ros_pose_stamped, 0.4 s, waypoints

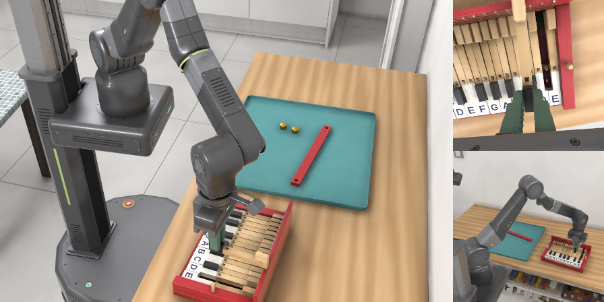R 438 -477 121, 0 1 -100, -22 -98 -1, 11. Base. Camera 610 -1197 965, -16 76 -63, 98 20 -1
pose: {position: {x: 0.4377, y: -0.4770, z: 0.1215}, orientation: {x: -0.994, y: 0.112, z: 0.000, w: 0.003}}
gripper: {position: 0.0112}
base: {forward: 0.0000, left: 0.0000, turn_left: 0.000}

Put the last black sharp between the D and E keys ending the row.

pose: {position: {x: 0.4209, y: -0.5094, z: 0.1202}, orientation: {x: -0.997, y: 0.074, z: 0.000, w: 0.003}}
gripper: {position: 0.0002}
base: {forward: 0.0000, left: -0.0002, turn_left: 0.000}
